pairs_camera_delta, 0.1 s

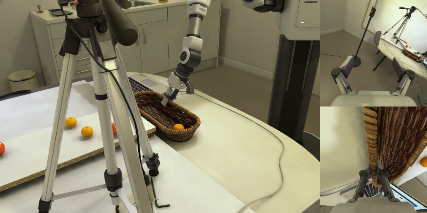R 29 -19 1266, -42 80 42, -78 -9 -62, 13. L 982 -61 972, -74 43 -51, -65 -64 41, 96. Camera 612, -4 -89 -45

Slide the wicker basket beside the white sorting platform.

R: position x=+21 y=+9 z=-20 rotation rx=-0.1 ry=-0.1 rz=-0.2 grip=-5 | L: position x=+0 y=+0 z=+0 rotation rx=+0.0 ry=+0.0 rz=+0.1
